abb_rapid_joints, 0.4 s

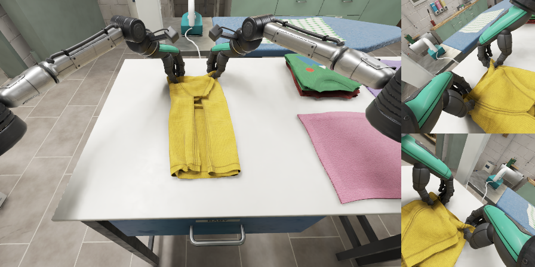R joints 91 20 -86 53 88 -48 13, 700 -45 916, -6 20 -98, 93 38 2, 4, tips 17 45 119, 21 61 123, 4 66 124, -12 68 122, -28 69 109. L joints 83 25 -71 60 76 -54 13, 690 75 917, -6 -20 -98, -93 37 -2, 18, tips 15 -33 123, 21 -65 125, 4 -66 125, -13 -66 122, -28 -68 109. Torso joints 236. Base. Head 0 42. Camera 140 0 1283, 65 0 -76, 0 -100 0
T_ROB_R: MoveAbsJ [90.7,19.9,-86.1,53.1,87.6,-47.6,13.4], vmax, fine, tool0;
T_ROB_R: g_MoveTo 3.8;
T_ROB_R: Set_thumb [16.8,45.0,118.5];
T_ROB_R: Set_index [21.0,61.2,123.1];
T_ROB_R: Set_middle [4.0,66.4,123.8];
T_ROB_R: Set_ring [-12.2,67.9,121.6];
T_ROB_R: Set_little [-27.6,68.9,109.1];
T_ROB_L: MoveAbsJ [82.9,24.8,-71.4,60.0,75.8,-54.0,13.4], vmax, fine, tool0;
T_ROB_L: g_MoveTo 18.2;
T_ROB_L: Set_thumb [15.4,-32.5,123.3];
T_ROB_L: Set_index [21.0,-65.3,125.0];
T_ROB_L: Set_middle [3.9,-66.2,125.0];
T_ROB_L: Set_ring [-12.6,-65.8,121.9];
T_ROB_L: Set_little [-27.7,-67.6,109.3];
Set_torso [235.6];
Set_base [0.0,0.0,0.0];
Set_head [-0.1,42.0];

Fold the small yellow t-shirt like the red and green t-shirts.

T_ROB_R: MoveAbsJ [90.5,22.2,-86.5,56.9,86.7,-47.6,15.3], vmax, fine, tool0;
T_ROB_R: g_MoveTo 0.0;
T_ROB_R: Set_thumb [18.9,64.7,109.1];
T_ROB_R: Set_index [20.1,46.3,118.5];
T_ROB_R: Set_middle [4.7,57.2,121.2];
T_ROB_R: Set_ring [-12.2,60.8,121.6];
T_ROB_R: Set_little [-27.7,63.1,109.1];
T_ROB_L: MoveAbsJ [82.3,26.8,-71.4,63.0,75.3,-54.2,14.7], vmax, fine, tool0;
T_ROB_L: g_MoveTo 0.0;
T_ROB_L: Set_thumb [20.0,-68.5,107.0];
T_ROB_L: Set_index [20.1,-46.1,118.2];
T_ROB_L: Set_middle [4.9,-55.5,120.9];
T_ROB_L: Set_ring [-12.6,-60.7,121.9];
T_ROB_L: Set_little [-27.8,-63.2,109.3];
Set_base [0.0,0.1,0.0];
